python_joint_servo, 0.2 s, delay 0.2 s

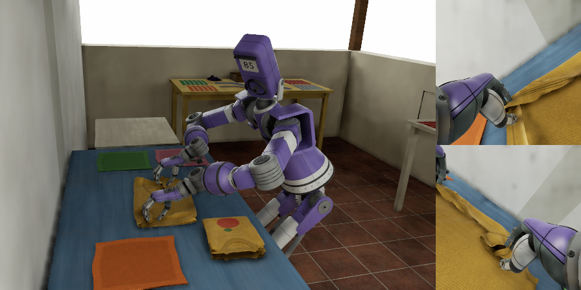R joints 92 40 -89 124 6 -84 89, 519 -75 833, 32 0 -95, 95 0 32, 30, tips 15 24 124, 21 69 125, 4 69 125, -13 70 121. L joints 107 57 -103 111 8 -53 92, 596 212 831, 37 0 -93, -93 0 -37, 30, tips 15 -25 125, 21 -69 125, 4 -70 125, -12 -70 122. Torso joints 370. Base. Camera 746 1501 1560, -27 -91 -32, -96 27 5
right.servo_j([1.609, 0.706, -1.556, 2.165, 0.113, -1.463, 1.547])
right.gripper.move(0.030)
right.move_thumb(0.015, 0.024, 0.124)
right.move_index(0.021, 0.069, 0.125)
right.move_middle(0.004, 0.069, 0.125)
right.move_ring(-0.013, 0.070, 0.121)
left.servo_j([1.868, 1.000, -1.804, 1.945, 0.140, -0.923, 1.609])
left.gripper.move(0.030)
left.move_thumb(0.015, -0.025, 0.125)
left.move_index(0.021, -0.069, 0.125)
left.move_middle(0.004, -0.070, 0.125)
left.move_ring(-0.012, -0.070, 0.122)
torso.move(0.370)
base.move(0.000, 0.000, 0.000)

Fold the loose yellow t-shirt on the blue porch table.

right.servo_j([1.654, 0.705, -1.479, 2.176, 0.435, -1.510, 1.466])
right.gripper.move(0.032)
right.move_thumb(0.015, 0.022, 0.124)
right.move_index(0.021, 0.070, 0.125)
right.move_middle(0.004, 0.070, 0.125)
right.move_ring(-0.013, 0.072, 0.121)
left.servo_j([2.024, 0.995, -1.865, 1.948, 0.562, -0.935, 1.389])
left.gripper.move(0.032)
left.move_thumb(0.015, -0.023, 0.125)
left.move_index(0.021, -0.070, 0.125)
left.move_middle(0.004, -0.071, 0.125)
left.move_ring(-0.012, -0.071, 0.122)
